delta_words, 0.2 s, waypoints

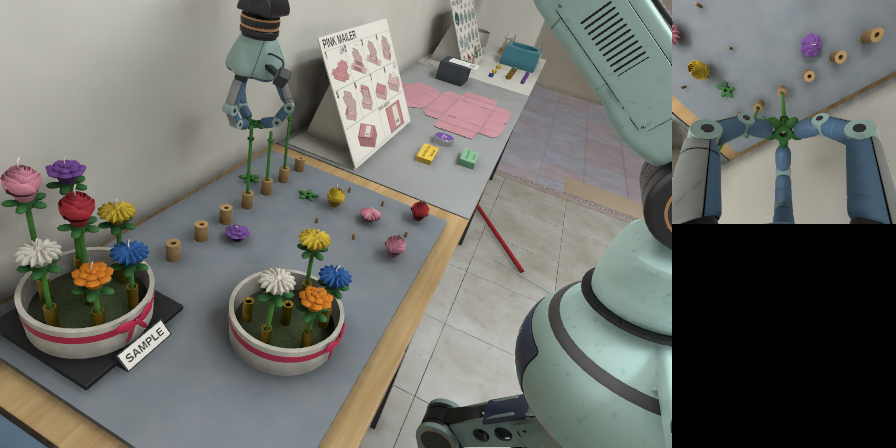R -85 339 767, 0 100 0, -100 0 -3, 27, tips 0 -22 132, 18 10 132, -19 10 132. Base. Camera 512, 10 55 83, 98 -18 0

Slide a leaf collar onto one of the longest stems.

R down 13 tipaway 0 close 15t500504498i494497497m507497497
